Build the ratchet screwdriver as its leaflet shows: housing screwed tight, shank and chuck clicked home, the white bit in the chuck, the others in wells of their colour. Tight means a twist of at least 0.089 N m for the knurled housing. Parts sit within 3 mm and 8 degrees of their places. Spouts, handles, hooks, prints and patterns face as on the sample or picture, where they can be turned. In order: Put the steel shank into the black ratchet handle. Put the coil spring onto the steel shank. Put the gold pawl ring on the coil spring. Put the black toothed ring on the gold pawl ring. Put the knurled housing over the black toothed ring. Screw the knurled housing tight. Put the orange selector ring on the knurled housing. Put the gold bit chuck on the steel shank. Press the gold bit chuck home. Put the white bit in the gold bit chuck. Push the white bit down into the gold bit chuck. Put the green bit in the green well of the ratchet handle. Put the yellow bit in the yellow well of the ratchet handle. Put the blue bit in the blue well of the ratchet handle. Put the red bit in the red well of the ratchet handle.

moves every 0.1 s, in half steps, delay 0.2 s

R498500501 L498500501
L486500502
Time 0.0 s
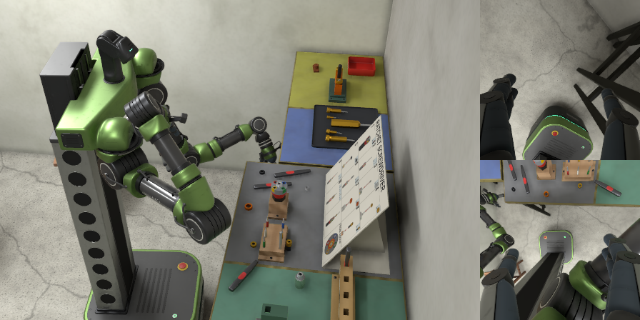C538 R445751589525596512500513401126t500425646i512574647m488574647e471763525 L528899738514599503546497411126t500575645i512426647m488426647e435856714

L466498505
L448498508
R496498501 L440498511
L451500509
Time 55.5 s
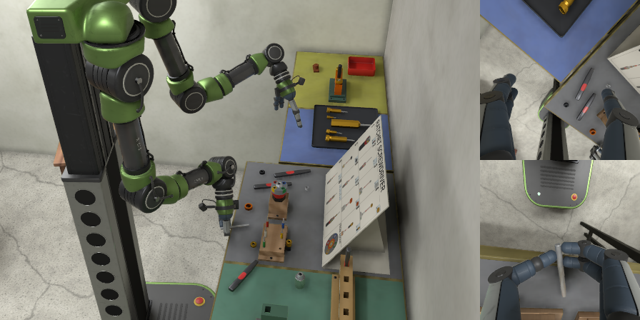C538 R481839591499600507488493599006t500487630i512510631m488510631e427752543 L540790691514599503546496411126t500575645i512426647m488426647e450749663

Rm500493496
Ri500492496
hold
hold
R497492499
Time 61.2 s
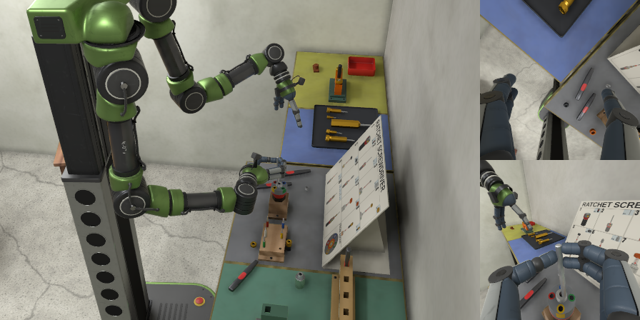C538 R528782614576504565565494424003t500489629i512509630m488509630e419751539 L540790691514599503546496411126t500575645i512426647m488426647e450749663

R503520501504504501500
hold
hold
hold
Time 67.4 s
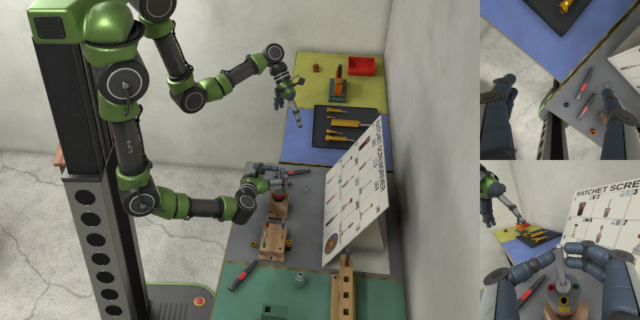C538 R529794615579502561561499421014t500484629i512515630m488515630e424752541 L540790691514599503546496411126t500575645i512426647m488426647e450749663

hold
Rt500500501
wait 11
R483496486 L501508485501500497500t500491500i500509500m500509500
R466492473 L505520471501502497500t500488500i500512500m500512500
R456490460499502503500 L512538446502502499500t500489500i500511500m500511500
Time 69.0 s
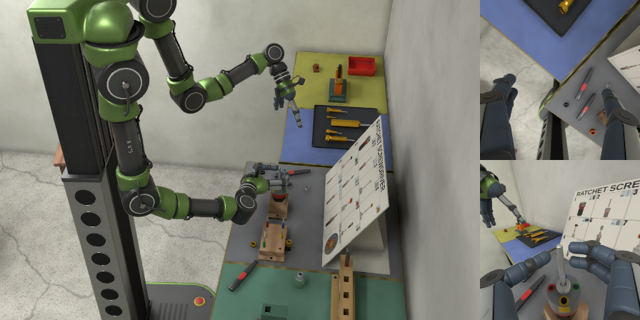C538 R529794615579502561561499421024t500479630i512520630m488520630e424752541 L540790691514599503546496411126t500575645i512426647m488426647e450749663

R456486447497502505500 L517552427501504502500t500489500i500511500m500511500
R473480427494506513500 L521564409500504506500t500489500i500511500m500511500
R493472406489508518500 L525572402500506506500t500489500i500511500m500511500
R512466385485512526500 L528576397499506509500t500489500i500511500m500511500
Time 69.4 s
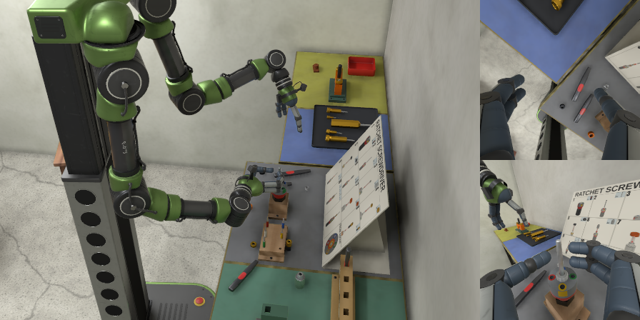C538 R524793610580504560561500420024t500479630i512520630m488520630e417751538 L542795685514599504545497411105t500562646i512440647m488440647e449749660

R521462374482514531500 L528578397499506509500t500489498i500511497m500511497
R525462366481516533500 L529578394499504509500t500489494i500511493m500511493
R526462364482516535500 L527578395500504506500t500488488i500512487m500512487
R527460361480516536500 L527578395500504506500t500488486i500512487m500512487
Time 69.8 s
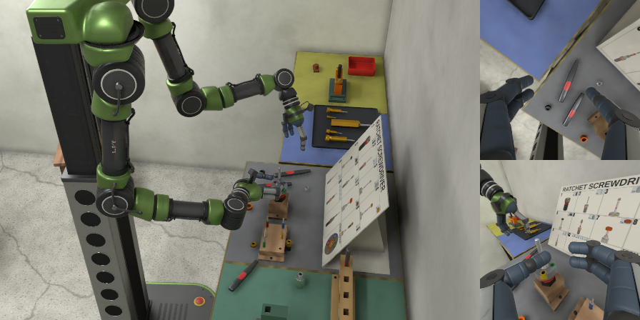C538 R524789594581517556557501418024t500479630i512520630m488520630e408750539 L546806669509600503543499410076t500548646i512454646m488454646e451749658

R529460359480516536500 L528578397500506506500t500489490i500511491m500511491
R529460359479518534500 L525574402498506507500t500490494i500510495m500510495
R529460361479518534500 L524564411498506507500t500491498i500509499m500509499
R530462369481516533500 L517550429498504507500i500506499m500506499
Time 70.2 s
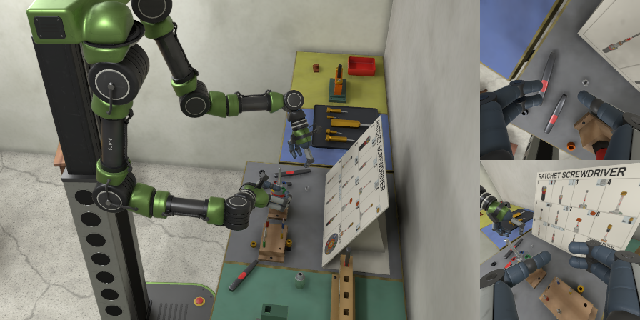C538 R529783573580538547550502413024t500479630i512520630m488520630e408750544 L551819653505600503541501409045t500532632i512470632m488470632e457748655

R526464378482514531500 L511536450501502508500t500499500i500501500m500501500
R520470399485512526500 L505520471t500495498i500504499m500504499
R514476424488510521500 Lt500499500i500501500m500501500
R508484453 Lt500495498i500503499m500503499
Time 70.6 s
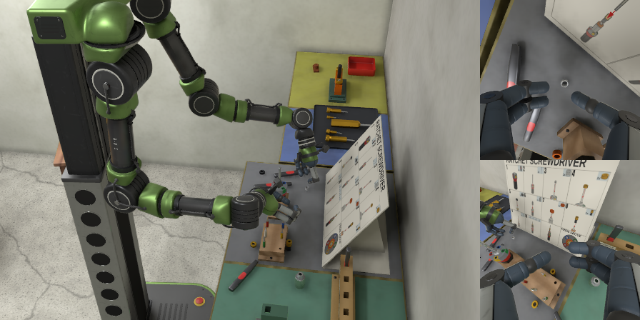C538 R533778551575556535542502409024t500479630i512520630m488520630e417751544 L554828641501600503538502408029t500524630i512477631m488477631e465745653

Lt500500501i500500501m500500501
hold
hold
hold
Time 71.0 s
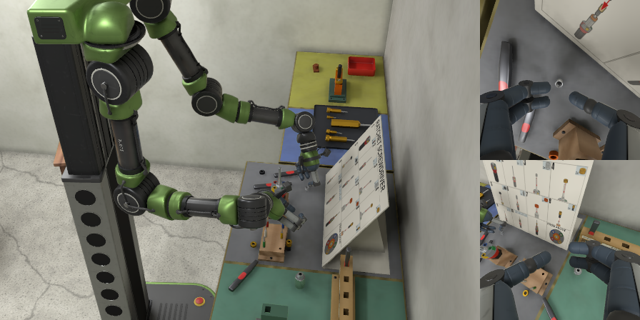C538 R535775541571564529538501407024t500479630i512520630m488520630e423752542 L555830639499600503538503408024t500521628i512479630m488479630e467744652

Li500500499m500500499
hold
hold
R499498503
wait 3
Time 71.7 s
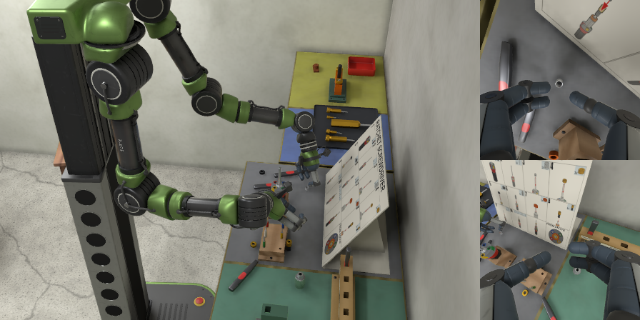C538 R535775541571564529538500407024t500479630i512520630m488520630e423752542 L555829639499600503538503408026t500522630i512479630m488479630e467744652

hold
L500512500498500501500
L500526500
L501538502
L500542500
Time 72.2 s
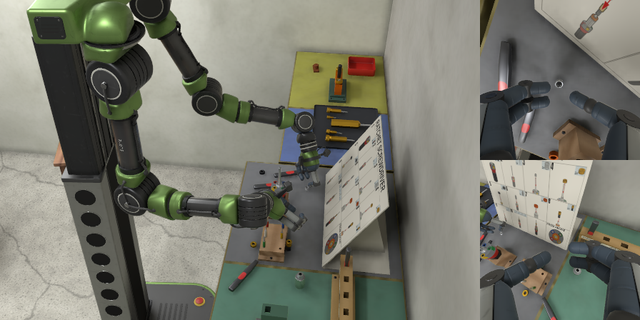C538 R536775541571564529538500407024t500479630i512520630m488520630e424752542 L555830639499600503538503408026t500522630i512479630m488479630e467744652

L498538501
L498528501
L498518501
hold
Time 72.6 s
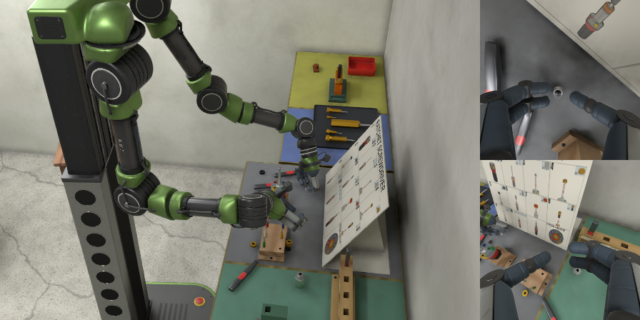C538 R536775541571564529538500407024t500479630i512520630m488520630e424752542 L555837639499600502538503408026t500522630i512479630m488479630e471742652

L498502501
hold
R498500501
hold
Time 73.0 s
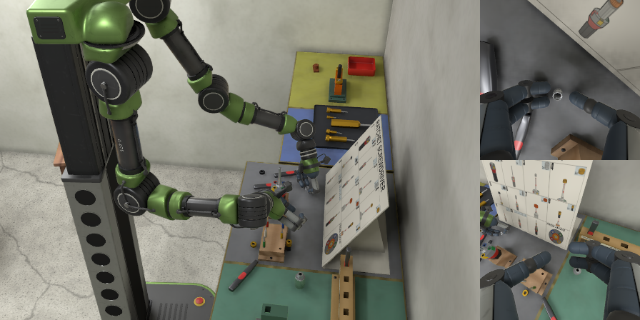C538 R535775541571564529538500407024t500479630i512520630m488520630e423752542 L555838639499600502538502408025t500521629i512479630m488479630e472742653

Lt500496500i500504500m500504500
Li500505500m500505500
Lt500495500
Lt500496500i500505500m500505500
Lt500496500i500505500m500505500
Lt500496500i500505500m500505500
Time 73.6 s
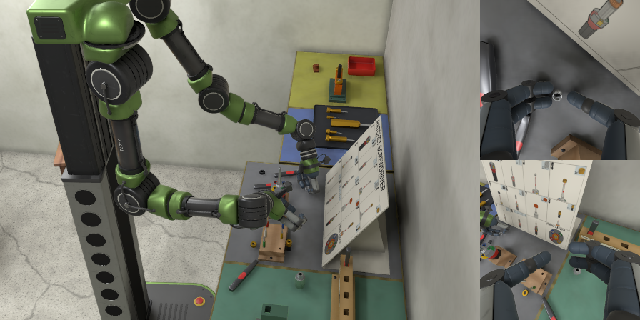C538 R535775541571564529538500407024t500479630i512520630m488520630e423752542 L555838639499600502538502408018t500518629i512483630m488483630e472742652

Lt500496501i500505500m500505500
Lt500496501i500505500m500505500
Lt500496500i500505500m500505500
Lt500499500i500500499m500500499
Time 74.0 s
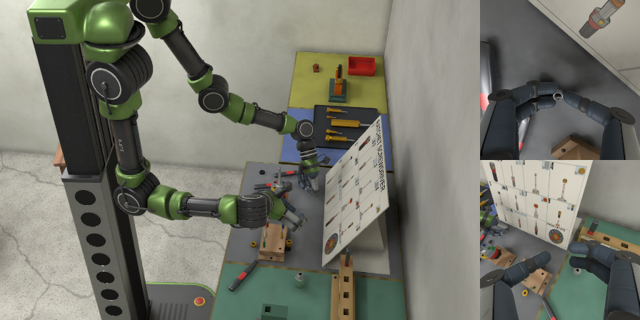C538 R535775541571564529538500407024t500479630i512520630m488520630e423752542 L555838639499600502538502408007t500513629i512488630m488488630e472742653

Lt500498499i500501499m500501499
Lt500497498i500501498
Li500503499m500503499
hold
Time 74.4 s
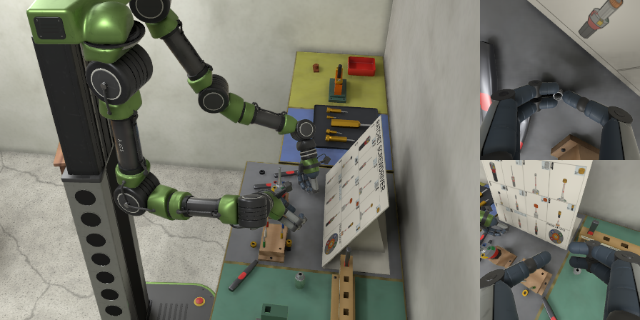C538 R535775541571564529538500407024t500479630i512520630m488520630e423752542 L555838639499600502538502408005t500512629i512490630m488490630e472742652

hold
L498492501i500502499
L498486501
L498478501
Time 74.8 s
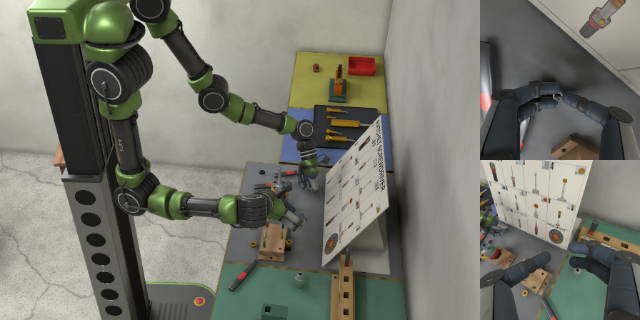C538 R535775541571564529538500407024t500479630i512520630m488520630e423752542 L555838639499600502538502408004t500511629i512491630m488490630e472742653

L497474499
L497478499
hold
hold
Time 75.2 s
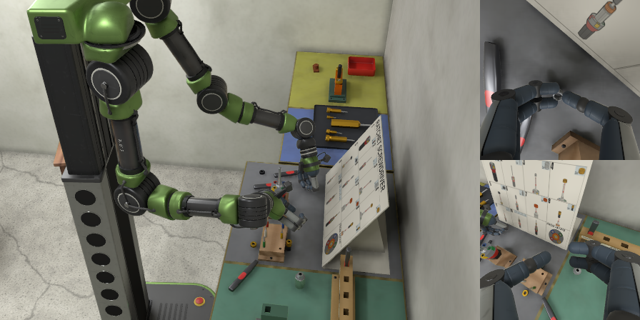C538 R535775541571564529538500407024t500479630i512520630m488520630e423752542 L555836639499600502538502408004t500511629i512491630m488490630e471743652

hold
hold
L492480496499502496500
L486458490499504490500
L476428483497506484500
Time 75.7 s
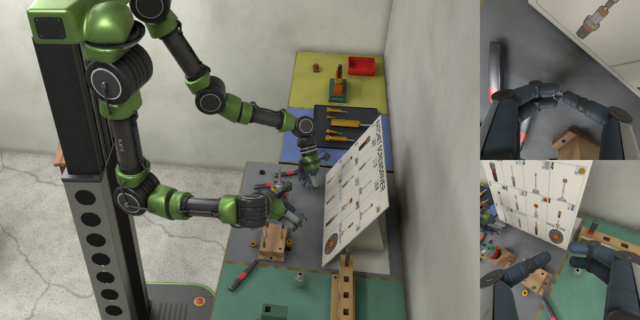C538 R535775541571564529538500407024t500479630i512520630m488520630e423752542 L555834639499600502538502408004t500511629i512491630m488490630e470743652

L467404475498508480500
L461386470497508476500
L458374467496508474500
L457368465495510472500
